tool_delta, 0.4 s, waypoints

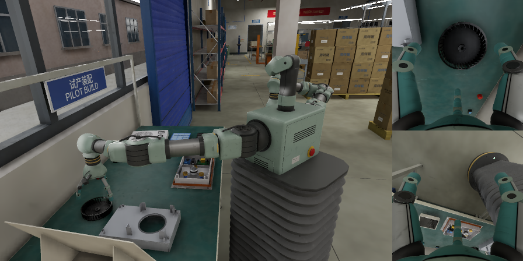R 436 501 1368, -1 100 0, -24 0 -97, 142, tips 0 -82 147, 71 41 146, -71 41 146. L -453 632 905, -4 100 2, -88 -3 -47, 142, tips 0 80 146, 70 -41 146, -70 -40 146. Base. Camera 1545, -1 36 93, 100 3 0

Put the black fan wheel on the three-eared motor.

R500500500t500500500i500500500m500500500 L500519531499500491500i500500500m500500500 B500500500
